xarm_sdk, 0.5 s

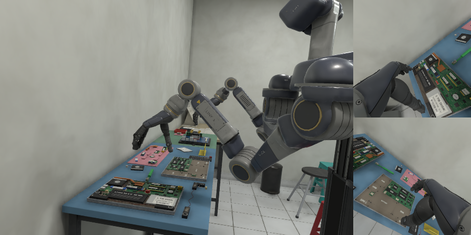R 369 -465 247, 0 1 -100, 100 1 0, 80, tips 15 -2 124, 23 91 125, 6 96 125, -10 40 66, -21 39 60. L 516 -29 202, 0 0 -100, -100 0 0, 96, tips 15 12 123, 21 -106 124, 4 -106 125, -13 -107 122, -28 -104 102. Base. Camera 299 762 404, 18 -98 -11, -98 -19 7
right.set_servo_cartesian([369.5, -464.5, 247.4, -179.7, -0.3, 90.8])
right.set_gripper_position(709)
right.move_thumb(15.1, -1.6, 124.3)
right.move_index(23.3, 91.3, 125.3)
right.move_middle(5.8, 95.5, 125.3)
right.move_ring(-9.8, 40.5, 66.3)
right.move_little(-21.1, 38.7, 59.6)
left.set_servo_cartesian([515.9, -29.1, 202.4, 179.9, 0.1, -90.0])
left.set_gripper_position(850)
left.move_thumb(15.1, 12.0, 123.1)
left.move_index(21.1, -105.7, 124.2)
left.move_middle(4.0, -106.2, 125.3)
left.move_ring(-12.5, -106.9, 121.5)
left.move_little(-28.1, -104.4, 102.2)
base.move(0.0, 0.0, 0.0)

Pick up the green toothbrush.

right.set_servo_cartesian([470.3, -401.4, 166.6, -180.0, 0.2, 93.8])
right.set_gripper_position(331)
right.move_thumb(15.0, 20.4, 124.3)
right.move_index(23.6, 68.3, 125.4)
right.move_middle(6.0, 72.4, 125.4)
right.move_ring(-9.8, 40.7, 66.0)
right.move_little(-20.7, 38.6, 59.3)
left.set_servo_cartesian([516.7, -28.9, 202.0, 179.8, 0.1, -90.0])
